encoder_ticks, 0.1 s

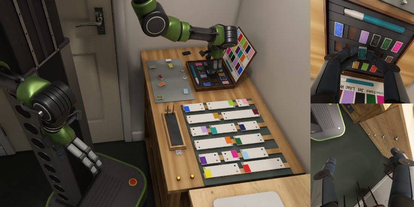R joints 7 -49 141 -1 -111 -2, 180 -232 1024, 36 -4 -93, 93 -9 36, 126, tips 0 -75 146, 12 74 147, -12 74 147. L joints 35 15 62 -40 -84 -77, 406 538 869, 0 -1 -100, -66 75 0, 16, tips 0 16 145, 12 -16 146, -12 -17 146. Torso joints 818. Base. Camera 536 -556 1708, -25 65 -71, 93 38 2
2131,1493,3648,2042,787,2029,126,0,-75,146,12,74,147,-12,74,147,2452,2217,2753,1596,1092,1170,16,0,16,145,12,-16,146,-12,-17,146,818,0,0,2048

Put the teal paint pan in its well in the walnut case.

2130,1493,3648,2042,787,2029,126,0,-75,146,12,74,147,-12,74,147,2440,2215,2746,1582,1166,1104,1,0,12,143,12,-13,146,-12,-14,145,818,0,0,2048
